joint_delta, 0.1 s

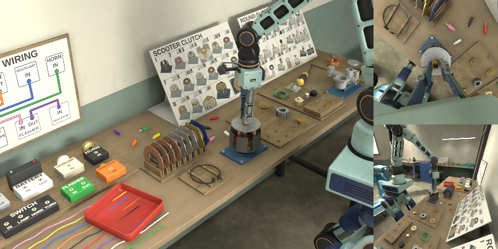R joints 23 19 31 118 -13 47 -34, 439 25 964, 0 0 -100, 76 -65 0, 23. Torso joints 354. Base. Camera -227 1211 1778, 52 -67 -53, -80 -60 -2

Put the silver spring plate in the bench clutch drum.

R499506498504498490501491 B500500500
